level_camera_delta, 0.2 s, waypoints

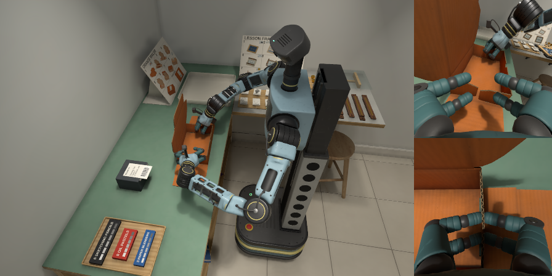R -83 1005 1137, -50 87 6, 13 0 99, 0, tips 19 -6 106, 19 6 105, -19 6 106, -19 -6 106. L -103 919 889, 3 31 95, 99 -17 2, 32, tips 19 24 110, 19 -24 110, -19 -24 110, -19 24 110. Base. Camera 1027, -2 68 73, 100 3 0

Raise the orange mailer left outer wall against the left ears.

R501510500500500499500t500510493i500484488m500486488r500514488 L497509490480477473493t500497499i500505498m500504498r500495498 B500500500
